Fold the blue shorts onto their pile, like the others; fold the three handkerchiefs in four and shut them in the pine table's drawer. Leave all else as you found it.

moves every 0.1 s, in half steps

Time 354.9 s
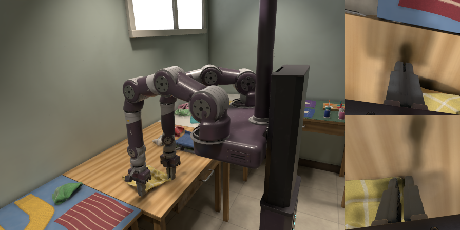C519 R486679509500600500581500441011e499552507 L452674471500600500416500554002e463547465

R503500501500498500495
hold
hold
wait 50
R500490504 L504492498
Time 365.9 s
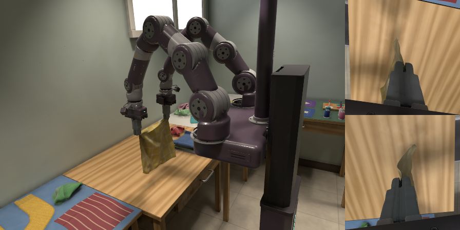C519 R483605542494600504584507446002e529494521 L450606491494600504416493554002e489495458

R447502538505500511500 L446500536505500511500
R448502539507500510500 L448502535505500511500
R446504540507500510500 L445506538507500510500
R443508542507500510500 L442508540507500510500
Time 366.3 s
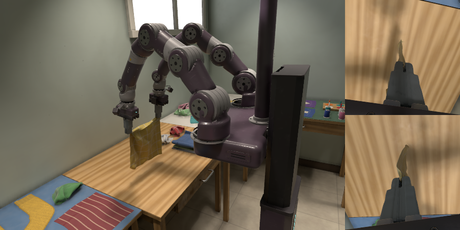C519 R471607551488599508583515446002e525500525 L438607500488599508417485554002e484501461

R440514546507500510500 L438512542507500510500
R440518546505500511500 L438518542505500511500
R448520539505500511500 L447520538505500511500
R458522532507500510500 L459522530507500510500
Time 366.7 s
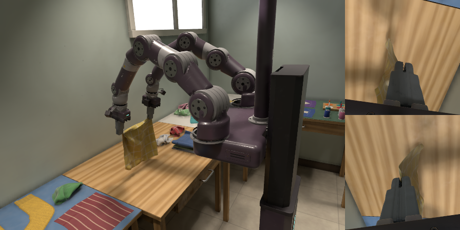C519 R460611560482598511582521447002e519509530 L426611507482598511418479553002e478510466

R478522518506500508500 L477522516506500508500
R495522503 L496524504504500507500
R510524493502500504500 L513526494
R522528487 L522528487
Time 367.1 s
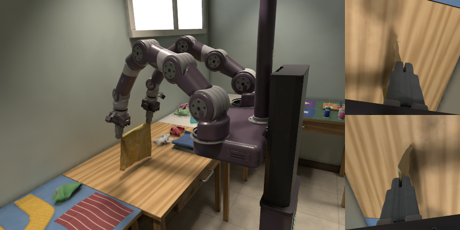C519 R458617561479597514581525447002e516513531 L425617509478597514419474552002e476514468

R528530484 L525528483
R529530481 L529530481
R530528480499500498500 L530528480499500498500
R530528480498500496500 L530528480497500495500
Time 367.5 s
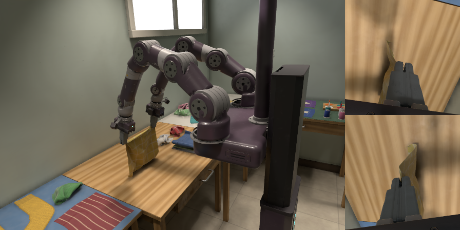C519 R464624557479597514581525447002e516513530 L430624505479597513419475553002e476514468

R530528480497500495500 L530528480497500495500
R532526479496500493500 L532528479497500495500
R534526479496500493500 L534526479497500495500
R536526478496500496500 L533526477496500496500
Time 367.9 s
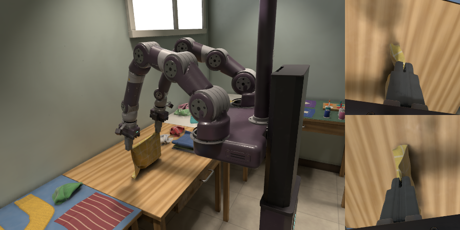C519 R471630553484598511582520447002e515515530 L437630501483598511418480553002e476516469

R534526479496500496500 L535526476495500494500
R535524480497500495500 L534524479496500493500
R535524480497500495500 L534524479497500495500
R534524479496500493500 L533524477497500495500
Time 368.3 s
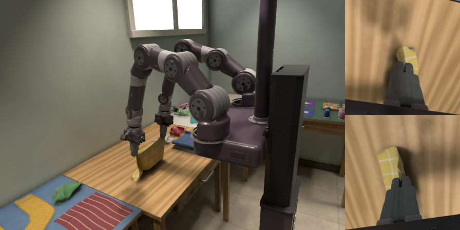C519 R478636549488599508583515446002e515517530 L444636496487599508417485554002e477518469

R532522479496500493500 L532522479496500496500
R532522479497500495500 L532524479495500494500
R532522479496500496500 L532522479496500493500
R532522479495500494500 L532522479497500495500
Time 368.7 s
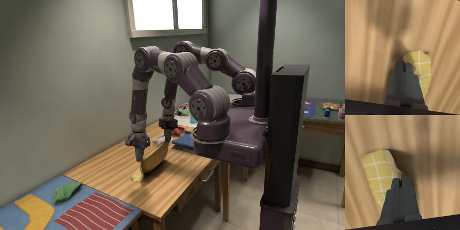C519 R484641544492600505584510446002e514519530 L451642492492600505416490554002e476520470

R533522481496500493500 L530520480496500496500
R532520479496500493500 L530520480495500494500
R532518479496500493500 L530520480496500493500
R530518480497500495500 L530520479496500493500
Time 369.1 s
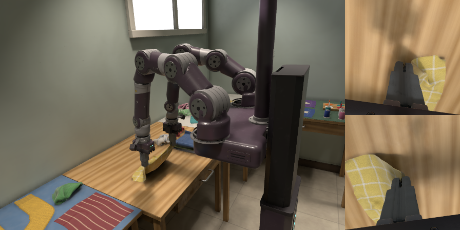C519 R490646540496600503584504446002e512522530 L457646488496600503416495554002e476523471

R527518482496500496500 L528518479497500495500
R524514486496500496500 L525514483497500495500
R520510490498500496500 L519510488
R514506493 L513506491497500499500
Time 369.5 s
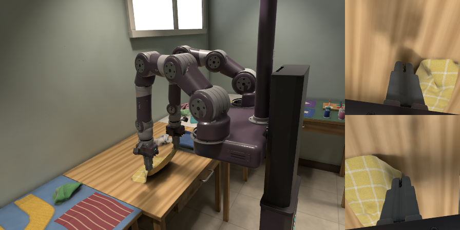C519 R495649537500600500584501446002e512524530 L462650485500600501416499554002e476525472

R508502494
hold
L502498499
hold
R501498502
R496502504 L496502502
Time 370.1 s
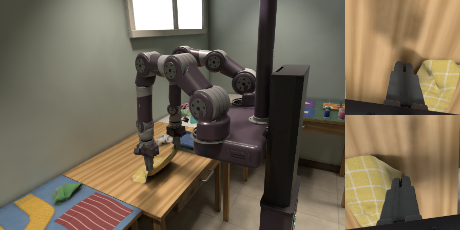C519 R496650537500600500584500446002e511524530 L462650485500600500416500554002e476525472

R490506507 L490506507
R483510511 L484510513
R480512514 L479512515
R479514517 L477514516
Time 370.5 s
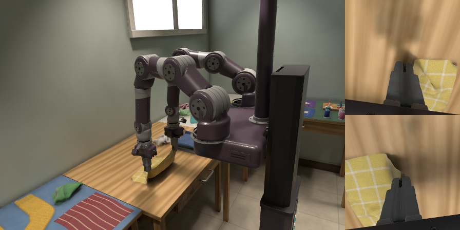C519 R492652539500600500584500446002e510527531 L459652487500600500416500554002e475528473

R479514515500500500500 L479514515
R477514516 L479514515
R477514516 L477514516
R477514516 L479514515
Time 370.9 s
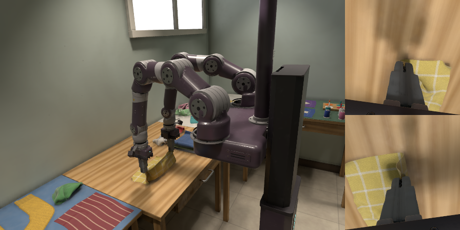C519 R487656543500600500584500446002e509532533 L454656491500600500416500554002e473533474

R477514516 L479514517
R479516517 L479516517
R479516517 L479516515
R479516515502500504500 L477516516504500503500
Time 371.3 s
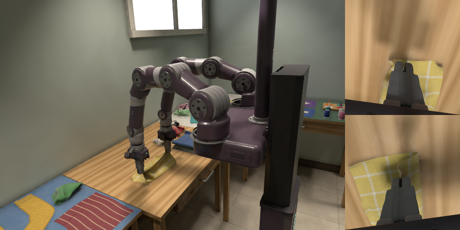C519 R482660547500600500584500446002e508538534 L448660495500600500416500554002e471539475

R476516514503500505500 L479516515504500504500
R477518516505500506500 L479518515504500507500
R479518515506500508500 L479518515504500509500
R482516513504500509500 L480516514506500508500
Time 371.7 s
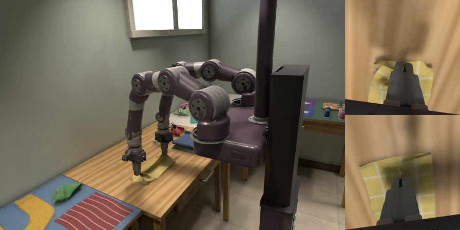C519 R477664551496600503584505446002e507543535 L443664498496600503416495554002e470545476

R486514512504500509500 L486514512505500506500
R488510508505500506500 L488510508503500505500
R494508505 L494506505503500505500
R496504502501500502500 L496502502
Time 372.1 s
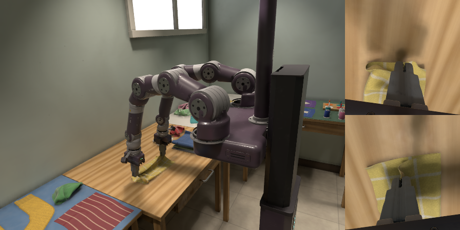C519 R474667553492600506584510446002e507547535 L440667500492600505416491554002e470548476

hold
R502498499501500502500 L502498499
hold
hold
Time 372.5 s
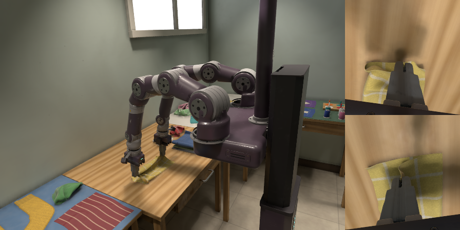C519 R474667553491599506584511446002e507547536 L440667501491599506416489554002e470548476

R498500501 L498502501
R496504502501500502500 L494506501501500502500
R495510503502500504500 L490510503502500504500
R494512505503500505500 L487512504504500504500
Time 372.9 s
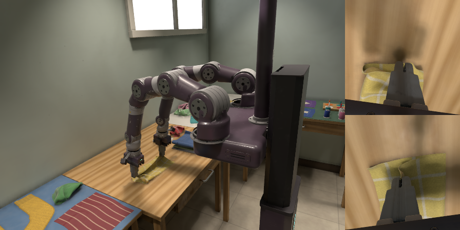C519 R473669554490599506583512446002e507548536 L439669501490599506417488554002e469550476

R492512506 L487512506504500504500
R490512507504500504500 L487512506503500505500
R490514507504500504500 L486512507503500505500
R487514506503500505500 L486514507503500505500
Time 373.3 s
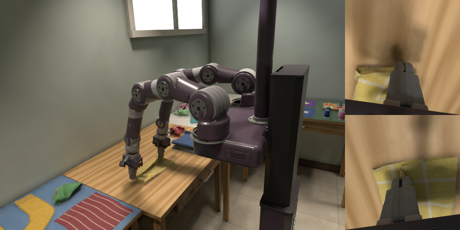C519 R470672555487599509583516447002e506552536 L435672503487599508417485553002e469554476

R488512508 L486512507
R488512508 L488512508
R490510507 L488510508
R490508507 L489508505
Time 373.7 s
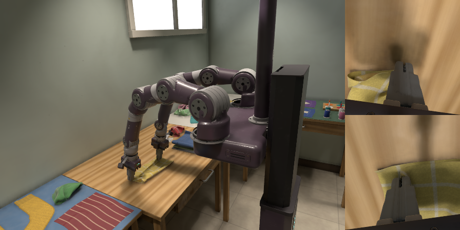C519 R467675557486599509583517447002e506557536 L432675505486599509417483553002e468559476

R494506505 L493506504
R496504502 L496504502
hold
hold
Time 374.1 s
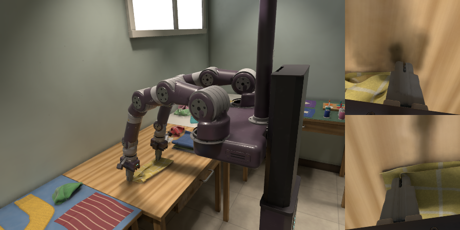C519 R466676558486599509583517447002e506559536 L431676506486599509417483553002e468561476

hold
hold
R498498501500500500506 L498500501500500500510
R496498504500500500519 L495500503500500500519
R494498505 L493498504
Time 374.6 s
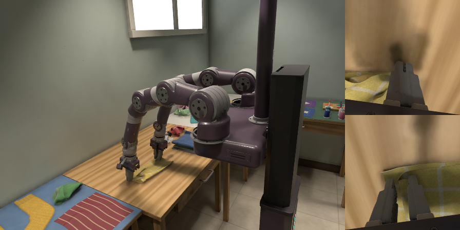C519 R466676558486599509583517447021e507560536 L430676506486599509417483553002e468562475

R489498505501500502511 L490498507501500502530
R487498506 L488500508
R487498509501500502500 L487498509501500502500
R483496511504500504500 L481496512503500505500
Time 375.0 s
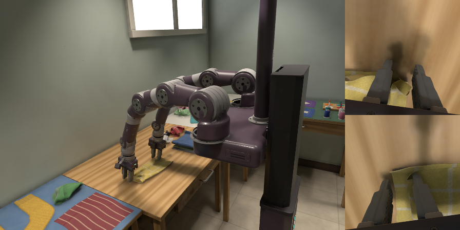C519 R463676560485598509583518447032e507561537 L428677508485598509417483553032e468564475

R479496513505500506500 L479496513504500507500
R478496513504500507500 L479494515506500508500
R479494515504500509500 L480494514506500508500
R483492511506500508500 L483494511506500508500
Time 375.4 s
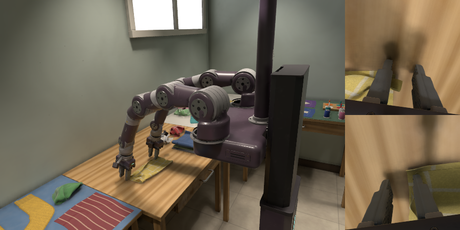C519 R458676563480597513582524447032e507563537 L423676511480597513418476553032e468566475

R490490507505500506500 L489490505504500507500
R497482504 L494480501
R504472504 L497472495501500502500
R506462508 L497462490
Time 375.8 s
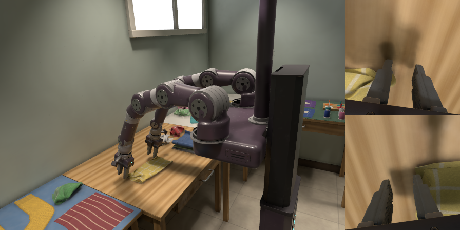C519 R456672565477596515581527448032e507560537 L420672512477596515419472552032e467562475

R509456509500500500503 L496456487500500500503
R513454509498500496500 L496454484498500496500
R517458507495500494503 L499458480496500493504
R523460506495500494500 L504460476494500492500
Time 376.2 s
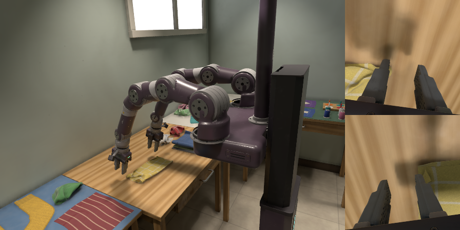C519 R459663567479597514581525448039e508551539 L419663509479597514419475552039e466553473

R534460505496500491504 L509460469494500492504
R542458504495500489500 L514458462494500492500
R547458501495500489504 L518456455493500490503
R554456500494500492500 L521456452493500490500
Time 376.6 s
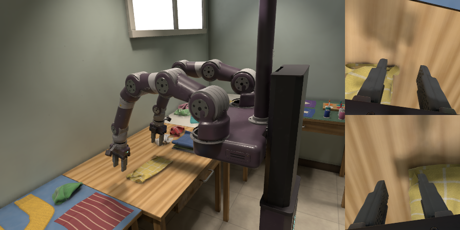C519 R465655568484598510583519447047e510540541 L421656502484598510418481553046e465542470

R558458500494500492500 L523458448496500491503
R558462500496500491500 L523462448496500491500
R551466499496500491504 L522466451494500492500
R542474499496500493500 L519474462495498494500
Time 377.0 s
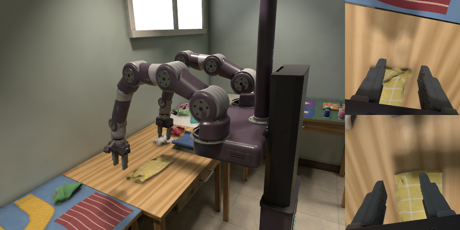C519 R478646568490599506584512446051e515529543 L427646490491599506417489554049e465531465

R530482498497500495500 L513482473
R517490498 L506490486498500496500
hold
hold
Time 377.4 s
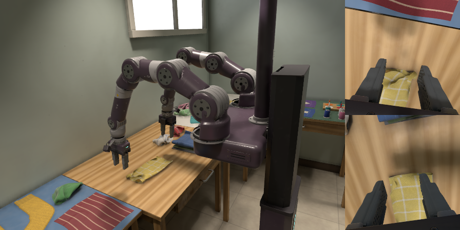C519 R482644568492600505584509446051e517527544 L428644487493600505416491554049e465528463

hold
R499498494 L505500502500492500500
R496498487 L508500503500484500495
R490500480499500498500 L510502506500474500500
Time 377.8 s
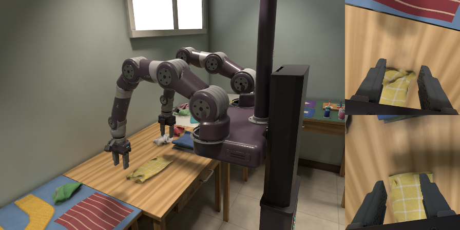C519 R482644567493600505584509446051e516527543 L429644487493600504413492549044e465529464

R487502475 L509506509501468497496
R486504476499500498500 L510508511501466497500
R486504476499500498503 L512508510501464497496
R487504475 L513508512501464497500
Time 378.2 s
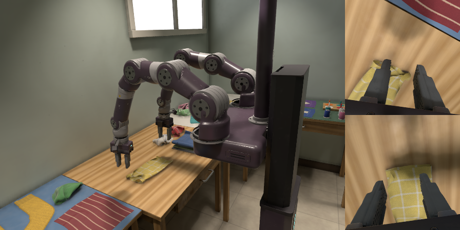C519 R478645562494600504584507446054e514528540 L431646489494600503403493525036e466530466

R490506476497500499500 L513510512502464499496
R488508477 L513512512502464499500
R487510479 L513512512501464497496
R487512479499500498500 L511512513501464497500
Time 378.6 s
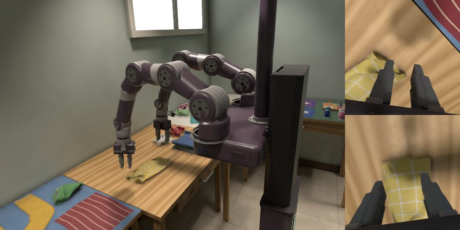C519 R475647557495600503584506446054e511530537 L433649492494600502400494497028e467533469

R489512479499500498503 L511514513501464497496
R489512479 L514516511501466497500
R492514479499500498500 L513516512502466499496
R492516479 L513516513502464499500
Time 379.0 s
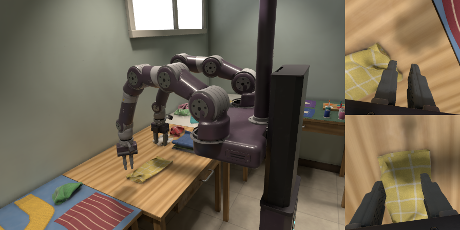C519 R473650553497600503584504446054e509534534 L435653495495600501405496470020e468537471

R490516480 L513518513501464497496
R491516482497500499500 L513518513501464497500
R491516482 L513518513501464497496
R491518482 L513518513501466497500
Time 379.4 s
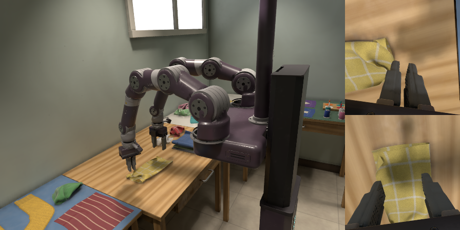C519 R470654549498600501584502446057e507538532 L438657498497600500417498445012e469541474

R492520484500500500500 L513520513501466497497
R492520484499500498503 L513520513502464499500
R492520484 L513520513502464499500
R493520486499500498500 L513520513502464499500
